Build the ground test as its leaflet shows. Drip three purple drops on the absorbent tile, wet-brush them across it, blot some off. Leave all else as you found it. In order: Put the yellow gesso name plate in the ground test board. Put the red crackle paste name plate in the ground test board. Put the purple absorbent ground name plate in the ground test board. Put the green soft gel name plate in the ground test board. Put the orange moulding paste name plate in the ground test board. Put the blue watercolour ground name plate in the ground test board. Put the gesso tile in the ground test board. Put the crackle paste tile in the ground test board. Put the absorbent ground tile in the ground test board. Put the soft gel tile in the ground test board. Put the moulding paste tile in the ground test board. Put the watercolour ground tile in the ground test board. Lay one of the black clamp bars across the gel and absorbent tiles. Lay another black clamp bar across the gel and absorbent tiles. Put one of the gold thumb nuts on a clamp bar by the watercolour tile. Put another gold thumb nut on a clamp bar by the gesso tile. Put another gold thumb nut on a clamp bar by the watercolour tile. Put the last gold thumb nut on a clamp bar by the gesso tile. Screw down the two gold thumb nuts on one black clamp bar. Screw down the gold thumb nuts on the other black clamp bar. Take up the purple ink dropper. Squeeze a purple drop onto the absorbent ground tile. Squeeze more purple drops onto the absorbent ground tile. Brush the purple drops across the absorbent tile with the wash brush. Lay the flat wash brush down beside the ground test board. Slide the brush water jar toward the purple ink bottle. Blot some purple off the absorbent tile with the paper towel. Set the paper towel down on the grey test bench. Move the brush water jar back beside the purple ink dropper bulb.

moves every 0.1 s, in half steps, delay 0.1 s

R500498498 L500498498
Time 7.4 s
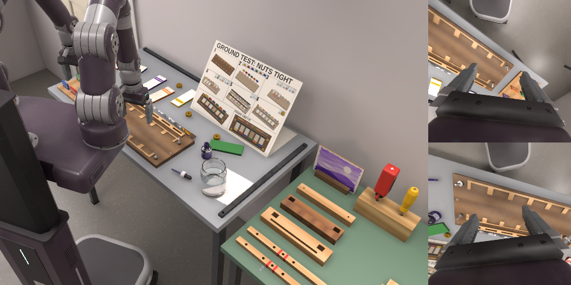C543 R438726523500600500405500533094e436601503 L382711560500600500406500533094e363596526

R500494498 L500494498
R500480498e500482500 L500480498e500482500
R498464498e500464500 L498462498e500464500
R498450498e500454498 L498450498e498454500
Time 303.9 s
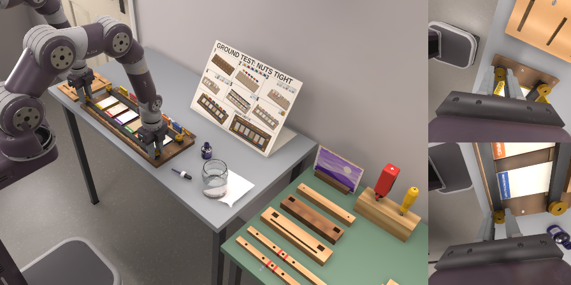C543 R457745497501600500573500569025e438622478 L376744576500600500559500581025e360623552

hold
hold
R498498498500502500512 L498498498500502500512
hold
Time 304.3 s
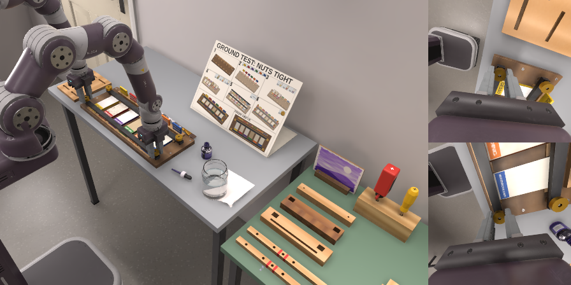C543 R456745496500600500575500566036e438622478 L376744576500600500561500579037e360623552

hold
hold
R500488500 L500486498
R500468498 L498464498
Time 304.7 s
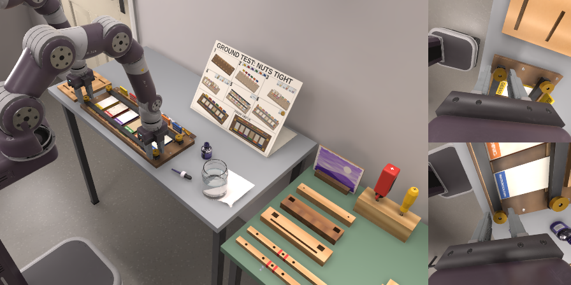C543 R456745496500600500575500566037e438622478 L376744576500600500562500579037e360623552

R515458487502494500500 L484448497500486500500
R541464469502486500500 L457444490500464500500
R566482454500478500503 L435450486500444500500
R583500441500470500500 L423460485500432500500
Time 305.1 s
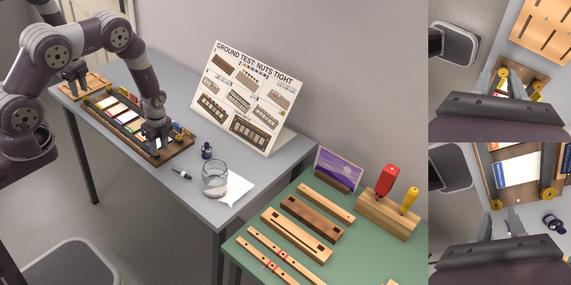C543 R462737493501600501570499571037e440616474 L370733575501600500547499588037e357614550

R586512439500468500500 L417466485500426502500
R575518448498474500500 L415468485500424502500
R553522462498482498500 L413468482498424502500
R526528480 L413468482498424500500
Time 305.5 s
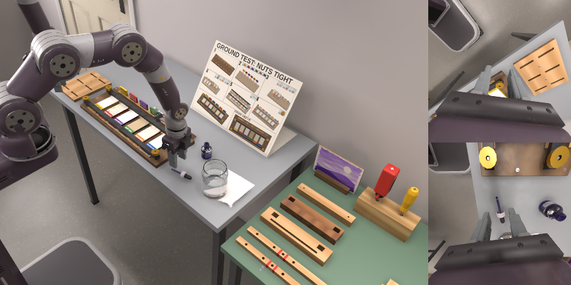C543 R479740481500600501555500584040e450620465 L353726572501600501495499600037e345604549

R507524493500496498500 L413468484500426500500
L413468484500426502500
L413468484498424502500
L413468484498424502500
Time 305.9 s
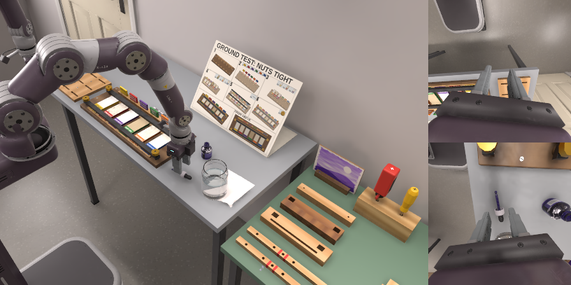C543 R481744480500600501552499585040e452625463 L335719568501600501444500583037e332597547

L417468485500428502500
L425470485500434502500
L439476489500446502500
L455484492498462502500
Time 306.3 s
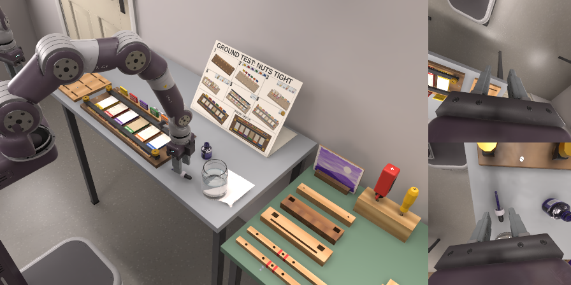C543 R481744480500600501552499585040e452625463 L318713566501600501411500545037e320591542

L472490496498478502500
L488496497
L496498498500498500500
hold
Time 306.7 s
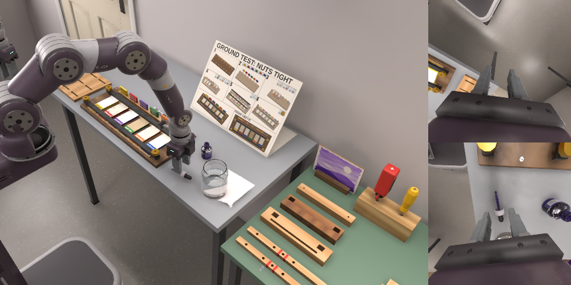C543 R481744480500600500552499585040e452625464 L314712565500600500405500533037e316589540

hold
hold
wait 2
L500502500
hold
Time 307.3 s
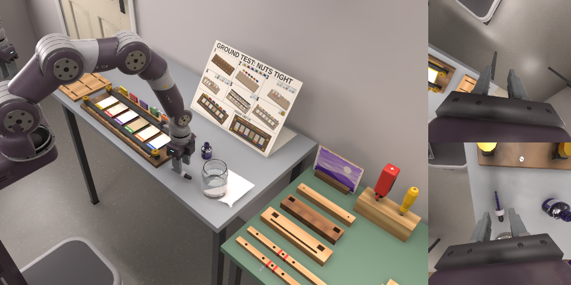C543 R481744480501600501552499585040e452625464 L314712565500600500405500532037e316589540

hold
hold
R498522498500502500500
R498546498
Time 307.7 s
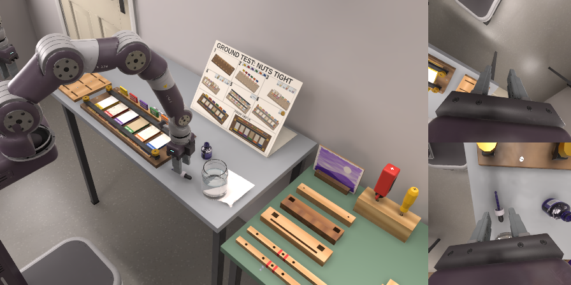C543 R481744480501600501552499585040e452625464 L314712565500600500405500532037e316589541

R498550498498502500500
R498538498
R498520498
R498504498502500500460
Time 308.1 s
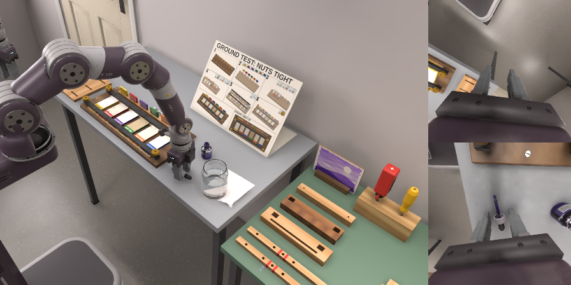C543 R481754480500600499553501585040e454634465 L314712565500600500405500532037e316589541

hold
hold
hold
R500496498
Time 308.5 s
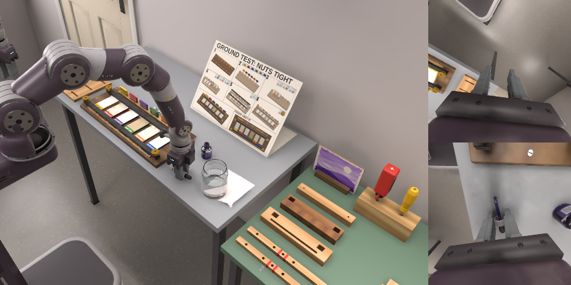C543 R481754479500600500553500585023e454634464 L314712565500600500405500532037e316589541

R500476498
R496450502500498498500 L502498498500502500500
R485426515503488494500 L518498498500516500500
R473416534507476489500 L540500499502534500500
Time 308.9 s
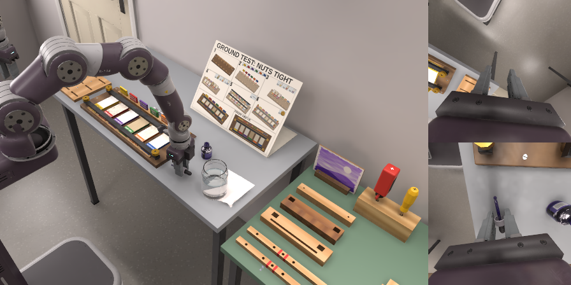C543 R480747480502600501552499585023e453629464 L315712565500600500406500534037e316589541

R454440562512456481500 L568502502502554500500
R436472587516438473500 L590502502500570500500
R429490598519430468500 L608500503498584500500
R427496606521430466500 L618500504500592500500
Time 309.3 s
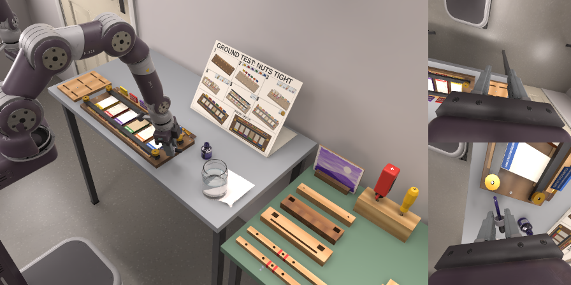C543 R470737495516598513518484597023e443616470 L330712566499600500429499570037e326590541

R424498616523432464500 L622500503500596498500
R424498618523430464500e439522555 L622502501500598498500
R427498620523430462500e447530554 L624502503498598496500
R429498622523432462500 L624502503498596496500
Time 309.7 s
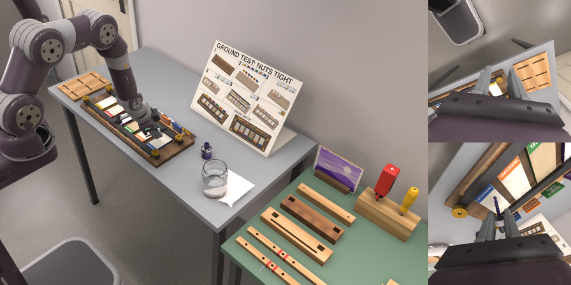C543 R455737519528588538463473589023e429618481 L356713567498600501492499600037e343592540

R429490620526436460500 L624500503498596498500
R428482618526438458500 L624500503500596498500
R424474616526440456500 L622500503500596496500
R424470612526444456500 L622502503500596496500
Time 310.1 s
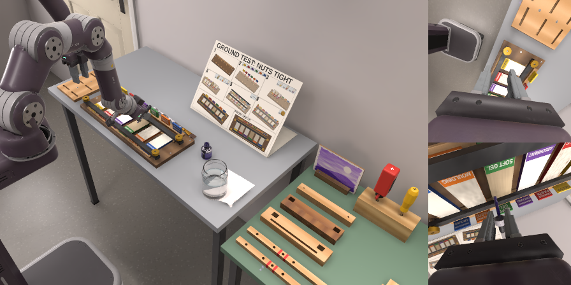C543 R441734545529571564421479558023e418625490 L382714568499600501558500581037e358597539

R429470600524452458500 L624502503500596498500
R439478583521460464500 L624502503498598498500
R461500551514476477500 L624500503498596498500
R482520523507488489500 L618502502500592498500
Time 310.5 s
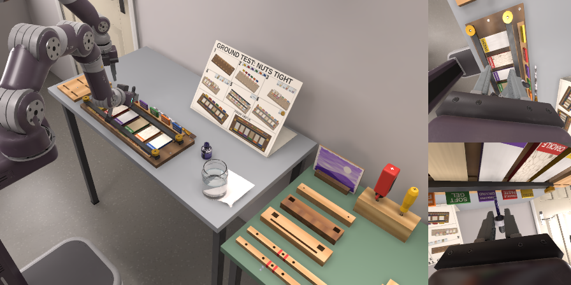C543 R427730565523552582404498528023e408633495 L408714569499600500597501523037e371605537

R494516505 L592518502500572496500
L562534499500550496500
L532540499500526496500
L510538499
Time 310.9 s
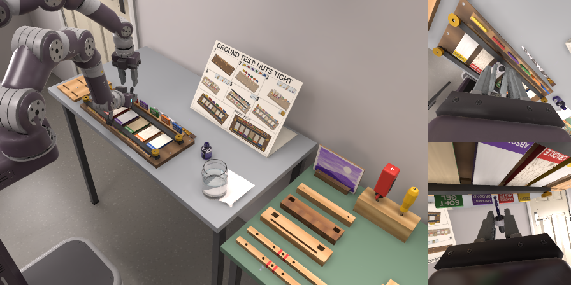C543 R426733566522550584403500525023e407638496 L426719569499600500597501477037e381618536

R498500498 L500530500
L498522500
L500512498
L500502498
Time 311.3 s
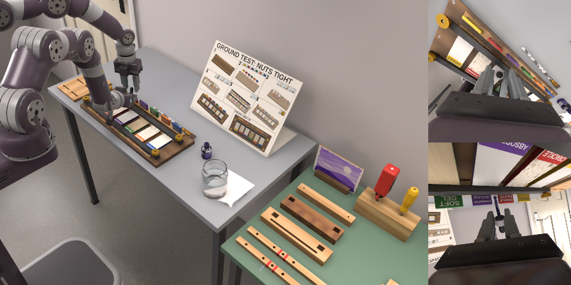C543 R426733566522550584403500525023e407638496 L426726569500600500597500475037e383624537

hold
hold
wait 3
L504498496
L508498497
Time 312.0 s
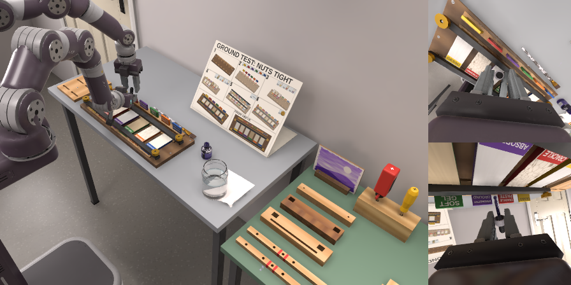C543 R426733566522550584403500525023e407638496 L427726569501600500597499476037e383624537

L508498495
L506498495
L506498497
L504498496
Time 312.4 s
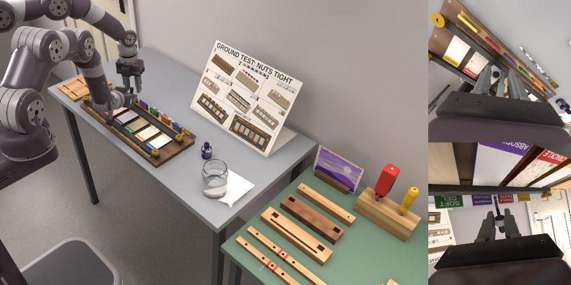C543 R426733566522550584403500525023e407638496 L428726569501600500597499476037e384625537

hold
L500498498
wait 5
L498498496
hold
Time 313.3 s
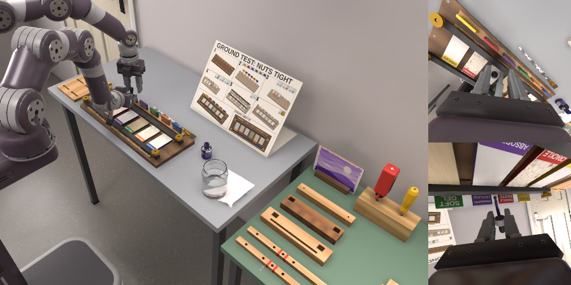C543 R426733566522550584403500525023e407638496 L429726568501600500597499476037e384625537

hold
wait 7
L500498500
hold
hold
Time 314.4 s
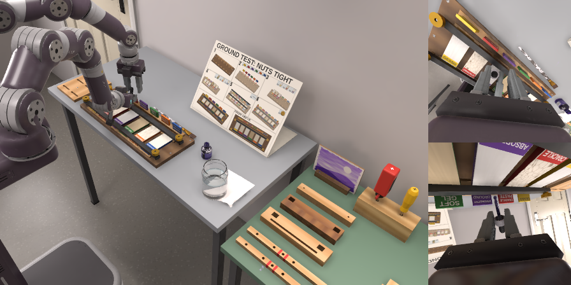C543 R426733566522550584403500525023e407638496 L429726569501600500597499476037e384625537

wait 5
L498498496
hold
L500498496
hold
hold
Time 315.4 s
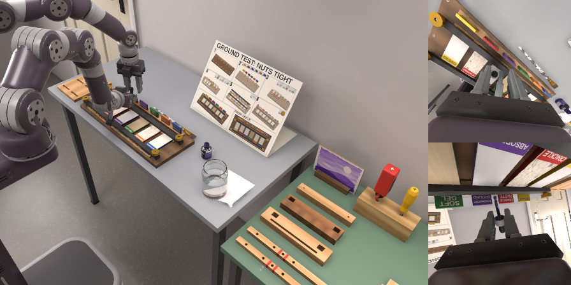C543 R426733566522550584403500525023e407638496 L429726568501600500597499476037e384625537

hold
hold
hold
hold
hold
L500498500
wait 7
L498498496
hold
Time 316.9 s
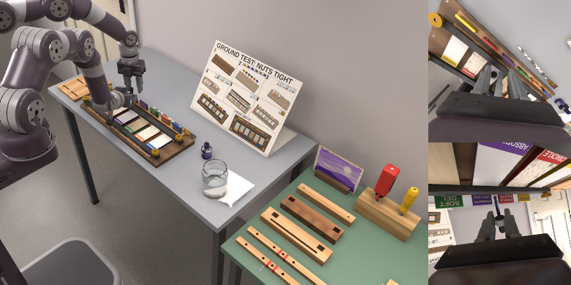C543 R426733566522550584403500525023e407638496 L430726568501600500597499476037e384626537

hold
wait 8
L500498500
hold
hold
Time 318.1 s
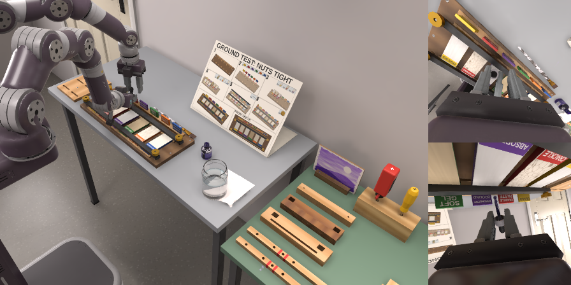C543 R426733566522550584403500525023e407638496 L430726568501600500597499476037e384626537

hold
hold
hold
hold
L498498496
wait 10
L500498500
hold
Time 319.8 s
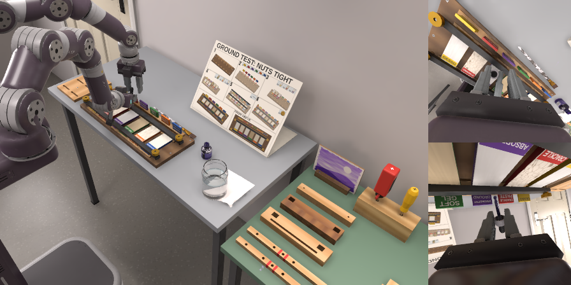C543 R426733566522550584403500525023e407638496 L430726568501600500597499476037e384626537

hold
hold
hold
hold
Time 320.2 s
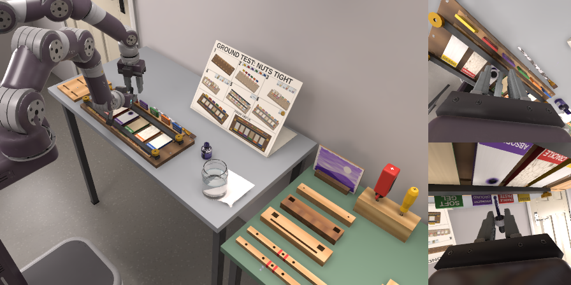C543 R426733566522550584403500525023e407638496 L430726568501600500597499476037e384626537

hold
L496496498
L494496497
R497498490 L493498489
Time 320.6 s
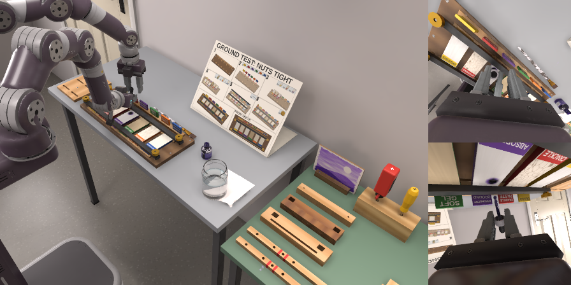C543 R426733566522550584403500525023e407638496 L429726568501600500597499476037e384626537

R496496482 L494498481
R496496476 L494498475
R496498474 L494498473
R496500478 L496498478
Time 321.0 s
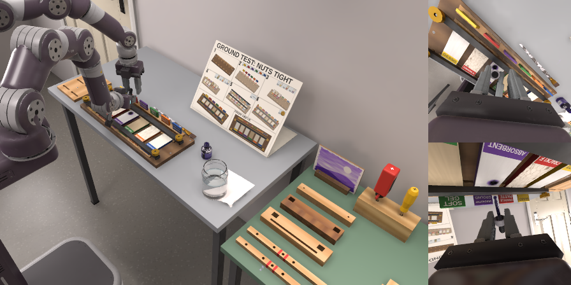C543 R426733563522550584403500525023e407637496 L428726565501600500597499476037e384623535

R497498486 L495498484
R497500492
L498498496
hold
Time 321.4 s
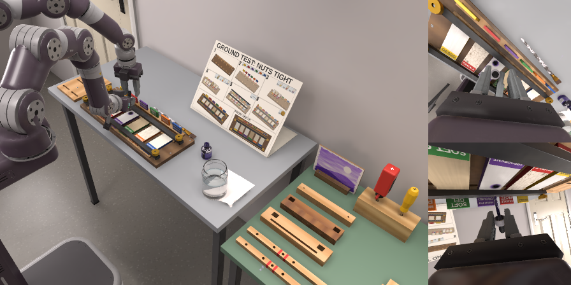C543 R425733560522550584403500525023e407637495 L428726562501600500597499476037e384622534

R500498498
hold
hold
hold
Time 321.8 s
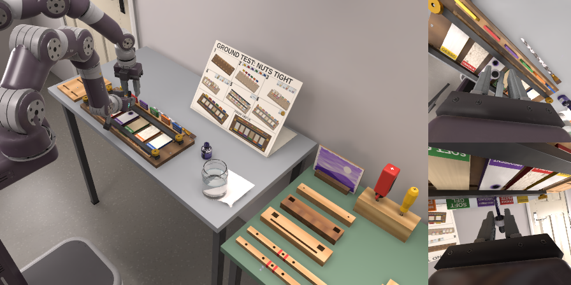C543 R425733560522550584403500525023e407637495 L428726562501600500597499476037e384622534

L500498500
hold
hold
L500498498
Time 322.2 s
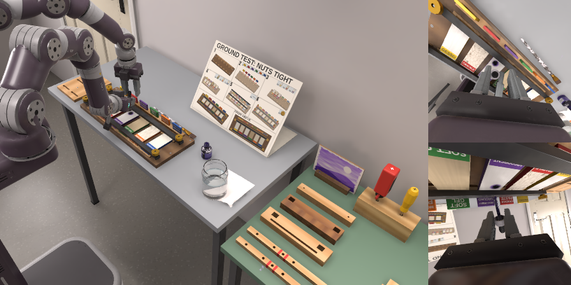C543 R425733560522550584403500525023e407637495 L428726562501600500597499476037e384622534

hold
hold
hold
hold
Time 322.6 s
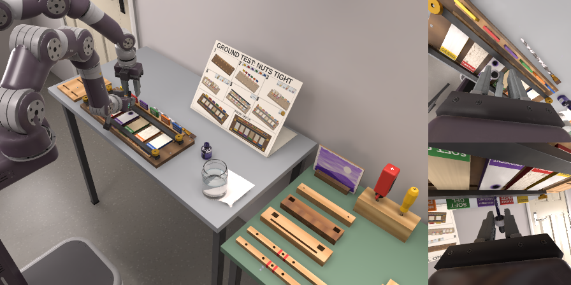C543 R425733560522550584403500525023e407637495 L428726562501600500597499476037e384622534

hold
hold
L498498496
hold
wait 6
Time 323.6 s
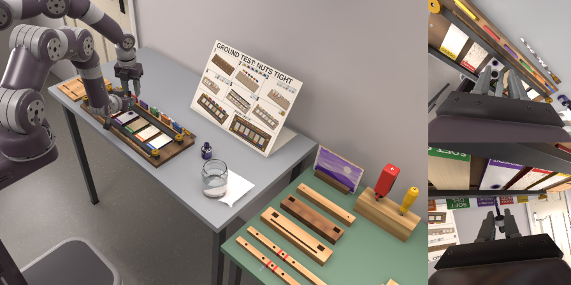C543 R425733560522550584403500525023e407637495 L428726562501600500597499476037e384622534

hold
L500498500
hold
hold
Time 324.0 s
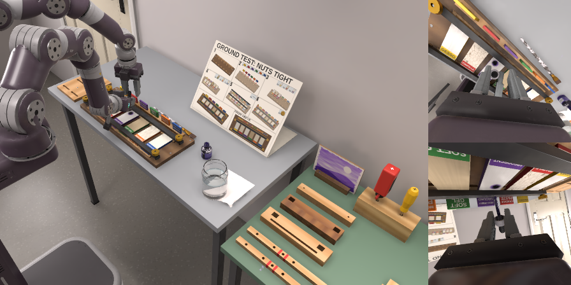C543 R425733560522550584403500525023e407637495 L428726562501600500597499476037e384622534

hold
hold
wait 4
L500498496
hold
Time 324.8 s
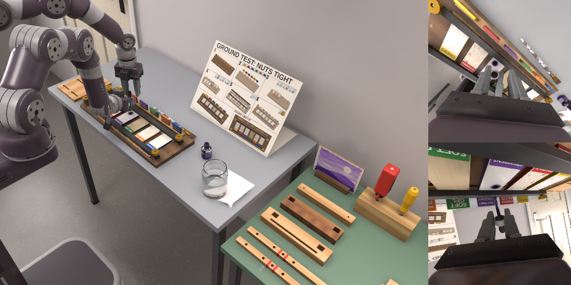C543 R425733560522550584403500525023e407637495 L428726562501600500597499476037e384622534

hold
L498498498
hold
hold
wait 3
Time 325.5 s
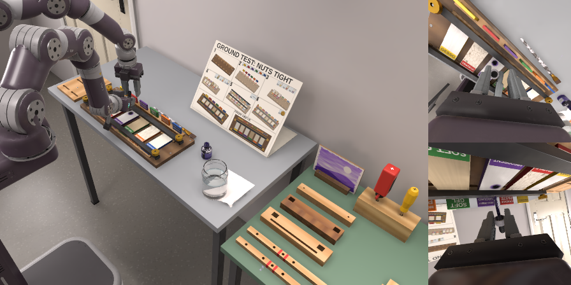C543 R425733560522550584403500525023e407637495 L428726562501600500597499476037e384622534

L500498500
hold
hold
hold
hold
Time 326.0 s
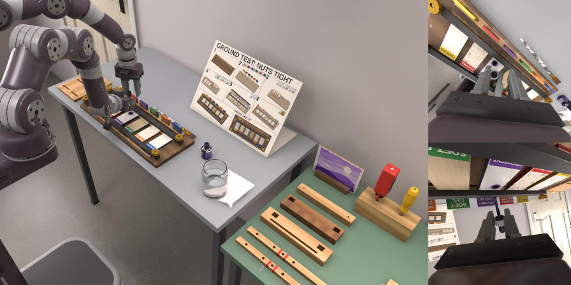C543 R425733560522550584403500525023e407637495 L428726562501600500597499476037e384622534

hold
hold
hold
hold
